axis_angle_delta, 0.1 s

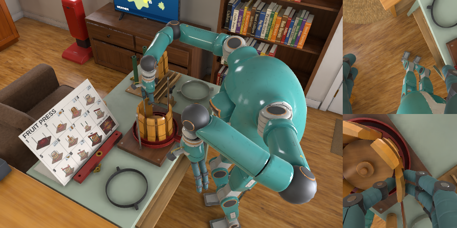R 454 -194 165, 5 -6 -100, 29 -95 8, 9, tips 0 -14 144, 12 13 147, -12 12 146. L 359 358 368, 1 -1 -100, 34 -94 1, 126, tips 0 75 145, 12 -74 147, -12 -74 147. Base. Camera 490 851 1129, -10 -69 -71, -99 14 0

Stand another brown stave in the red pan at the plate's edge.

right position: 0.0 0.0 -0.1; gripper: 2.0; thumb: 0.0 -0.6 0.0; index: 0.0 0.7 0.0; middle: 0.0 0.7 0.0
left position: 0.0 0.0 0.0
base: 0.0 0.0 0.0
